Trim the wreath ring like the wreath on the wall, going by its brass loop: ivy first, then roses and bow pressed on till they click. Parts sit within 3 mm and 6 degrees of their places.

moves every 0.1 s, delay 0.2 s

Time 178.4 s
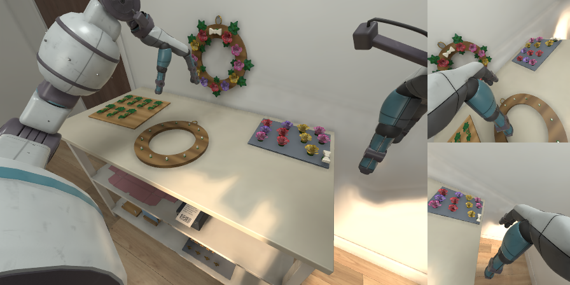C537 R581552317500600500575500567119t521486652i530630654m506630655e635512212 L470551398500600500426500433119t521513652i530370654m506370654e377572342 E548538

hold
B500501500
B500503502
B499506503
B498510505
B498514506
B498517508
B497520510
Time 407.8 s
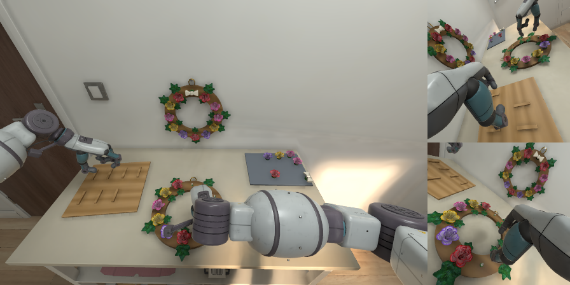C538 R492644338499599511487489599033t522521653i521595654m509554593e610605301 L391630374500600499407500464031t524477635i524407636m508445593e343576260 E500538

R545500550499505500500e529479490
R546500550499505500500e526480491
R546500549498504500500e522482492
R546500549498504500500e519483493
R546499550499504500500e515484495
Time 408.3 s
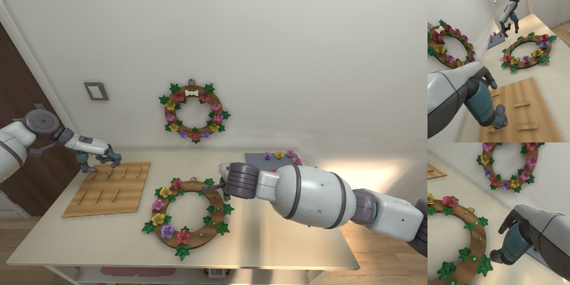C538 R516644363500600508495492600033t522521653i521595654m509554593e626594297 L391630374500600500407500464031t524477635i524407636m508445593e343576260 E500538

R546501550499505500500e512486497
R546500550499505500500e509488499
R545500550499505500500e506489501
R546500549498504500500e503490502
R546500550498504500500e500490504
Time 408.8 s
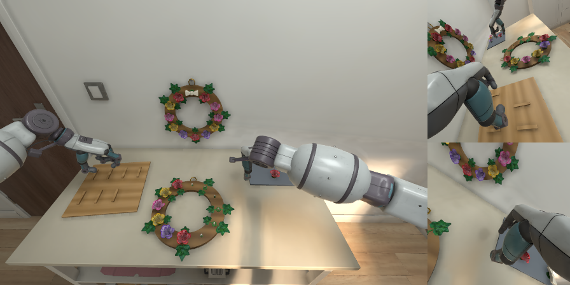C538 R539644389501600504503496600033t522521653i521595654m509554593e633586295 L390630374500600500407500464031t524477635i524407636m508445593e343576260 E500538

R546499550499505500500e498491507
R545502549499505500500e495493509
R542501546499504500500e493494510
R537500541499504500500e491494511
R529503531
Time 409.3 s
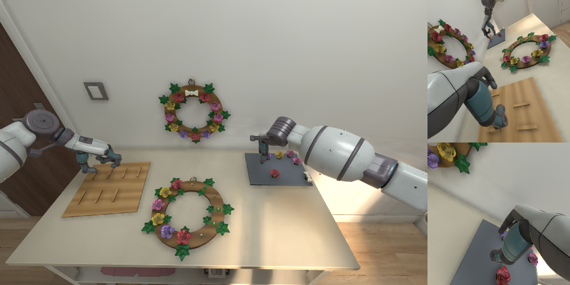C538 R562645414501600500510500599033t522521653i521595654m509554593e633581298 L391630374500600499407499464031t524477635i524407636m508445593e343576260 E500538

R519506520500502499500
R509506510
hold
R500501500501500500500
hold
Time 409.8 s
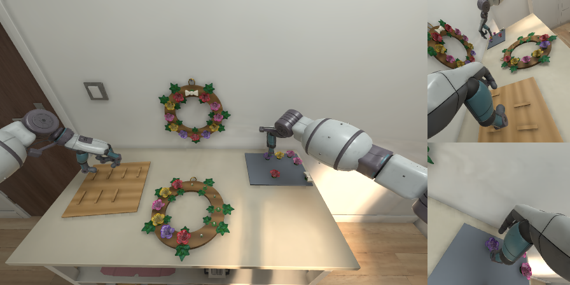C538 R573646426501600498514502599033t522521653i521595654m509554593e629580302 L390630374500600499407500464031t524477635i524407636m508445593e343576260 E500538

hold
R499506500500501500500t500501500i500499500
R500512500m500500499
R500518500500501500500m499500500
R500520500501501500500t500501500i500499500
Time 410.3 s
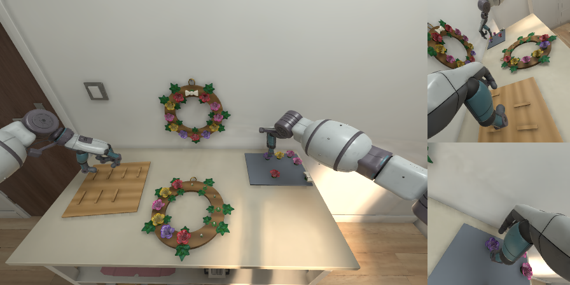C538 R573648426501600499515501599032t522522653i521594654m509554593e629580302 L390630374500600500407500464031t524477635i524407636m508445593e343576260 E500538

R500519500m500500499
R500515500
R500507500m500500501
Rm500500501
R500500500
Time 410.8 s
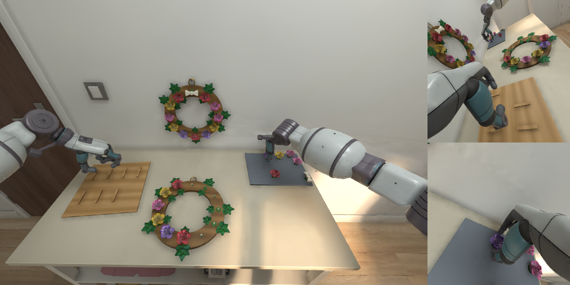C538 R573656426501600499516501599031t522523653i522593655m509554592e627585301 L390630374500600500407500464031t524477635i524407636m508445593e343576260 E500538

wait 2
Rt500503500i501497500
Rt500506500i501493500
Rt500505500i501495500
Ri500496500
Rt500503500i500496500
Rt500499500i499500500
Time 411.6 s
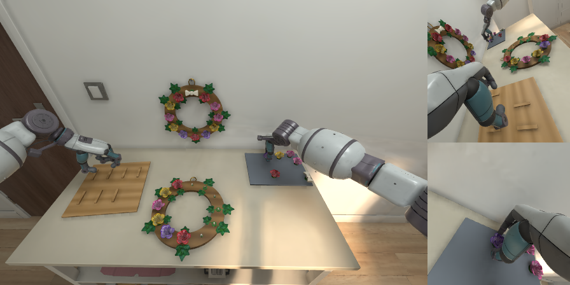C538 R573656426501600499516500599024t522527653i523588655m509554593e627585301 L390630374500600500407500464031t524477635i524407636m508445593e343576260 E500538

Rm500500499
hold
Rt500502500i500498500m500500498
hold
Rt500501500i500499500m500500501
Ri500499500
Rm500500501
R500499500i500498500m500500499
R500493500
R499483499t499502500e504490501
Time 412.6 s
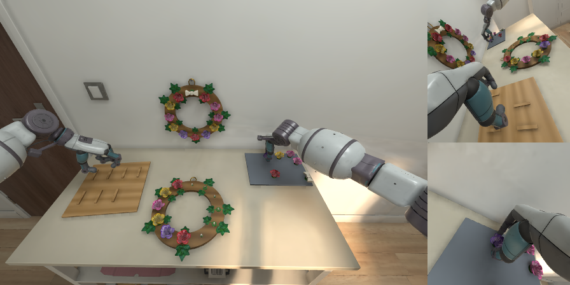C538 R573656426501600500516500599023t522527653i522587655m509554592e627585301 L391630374500600500407500464031t524477635i524407636m508445593e343576260 E500538

R494470493500499500500t500502500e508485500
R487463484500498500500e512485497
R474471468499497500500e514492491
R463483455499496500500e514498488
R456494446499495500500e512503487
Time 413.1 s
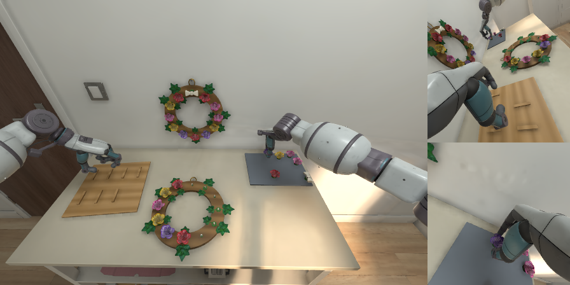C538 R570646423501600500514500599022t521528653i522587655m509554591e630581301 L390630374500600499407500464031t524477635i524407636m508445593e343576260 E500538

R454499445500494500500e509505489
R454500445499494500500e505506491
R454501444499495500500e502507494
R454501444499495500500e499509496
R454503444499495500500e496511499
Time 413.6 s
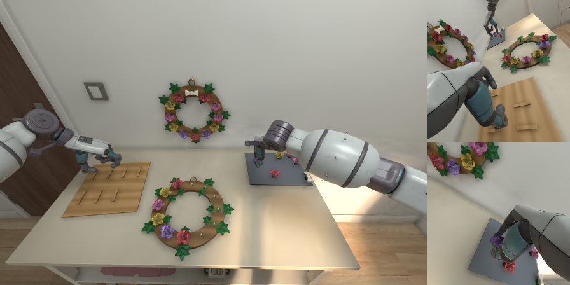C538 R550641398501600501506499600022t521528653i522587655m509554591e636581295 L390630374500600499407500464031t524477635i524407636m508445593e343576260 E500538

R454500445499495501500e493511501
R454501444499494500500t500502500i500498500e489512504
R454501444499494500500e486514506
R454501445499495500500e482516508
R454500445499495500500e478517510
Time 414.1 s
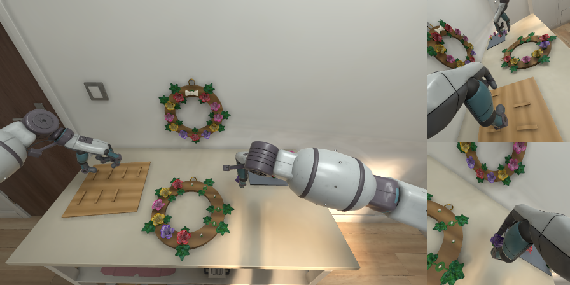C538 R527641370501600501497499600022t521528653i522587655m509554591e633587294 L390630374500600499407500464031t524477635i524407636m508445593e343576260 E500538

R454500445499495500500e474518512
R454501445499495500500e470520513
R455501446499495500500e467521513
R460502451499495500500e466520512
R466506458499496500500e469519509
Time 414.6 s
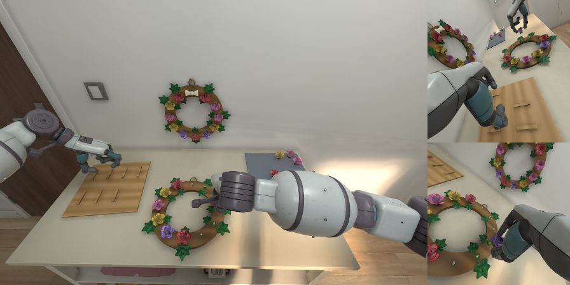C538 R504641342500600501489499599021t521529653i522586655m509554591e622596299 L390630374500600499407500464031t524477635i524407636m508445593e343576260 E500538

R477511472499497500500
R487512486
R496509495
hold
hold
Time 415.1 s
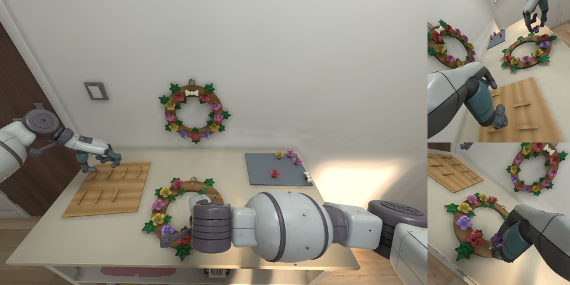C538 R490644324500600500483500598021t521529653i522586655m509554591e609604302 L391630374500600500407500464031t524477635i524407636m508445593e344576260 E500538

Ri500498499
hold
R501504501
R502510501
R502514500
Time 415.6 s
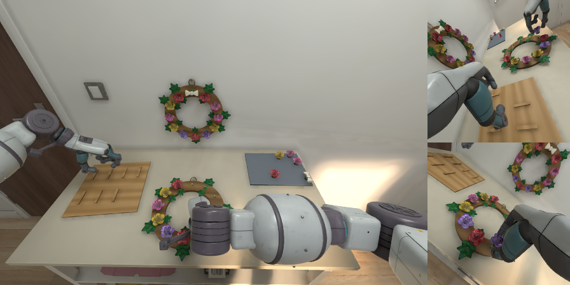C538 R490645323500600500483500598022t521528653i522586655m509554591e609605302 L391630374500600500407500464031t524477635i524407636m508445593e343576260 E500538

R501513500
R500509500
hold
hold
hold
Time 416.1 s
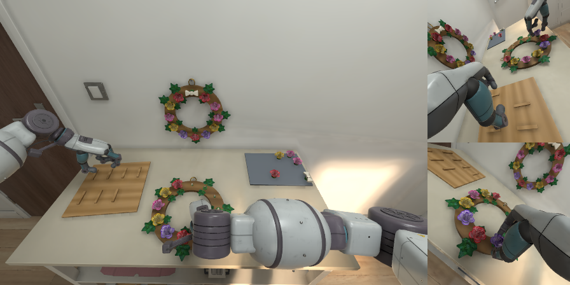C538 R490651323500600500483500598022t521528654i522587655m509554591e610607300 L390630374500600500407500464031t524477635i524407636m508445593e343576260 E500538

R500501500
R500502500
R500502500
R500502500
R500503500
R500503500
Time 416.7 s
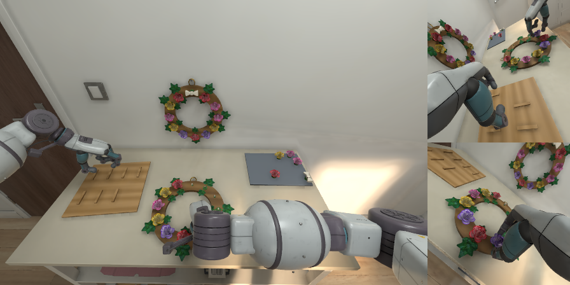C538 R490651323500600500483500598022t521528654i522587655m509554591e610607299 L390630374500600500407500464031t524477635i524407636m508445593e343576260 E500538

hold
hold
Ri500498500
Rt500501500i500499500
Rt500499500i500501500
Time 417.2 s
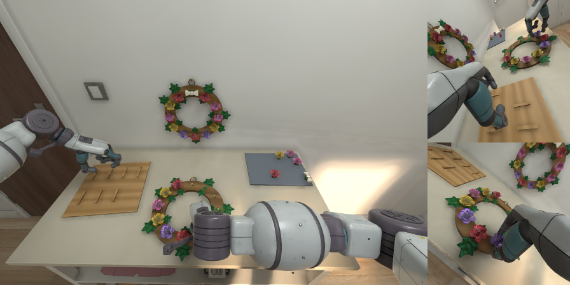C538 R490652323500600500483500598022t521528654i522587655m509554591e610608299 L390630374500600500407500464031t524477635i524407636m508445593e343576260 E500538

hold
Rt500499500i500501500
Rt500499500i500501500
Rt500497500i499503500
Rt500494500i499506500m500500501
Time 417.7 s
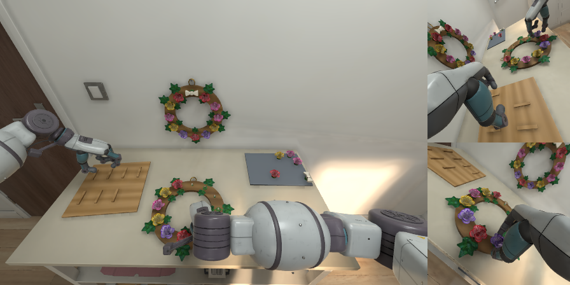C538 R490652323500600500483500598024t521527654i522588655m509554591e610608299 L391630374500600500407500464031t524477635i524407636m508445593e343576260 E500538

Rt500495500
hold
Rm500501501
hold
R500499500
R500494500e499494505
R502487502
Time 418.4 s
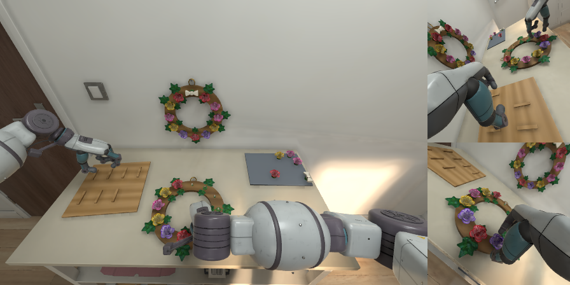C538 R490652323500600500483500598033t521521654i521594655m509554592e610607299 L391630374500600500407500464031t524477635i524407636m508445593e343576260 E500538

R511481512501501500500
R522480523501503500500
R534486536501504500500
R542494544501505500500e534477489
R547499549502506500500e535477487
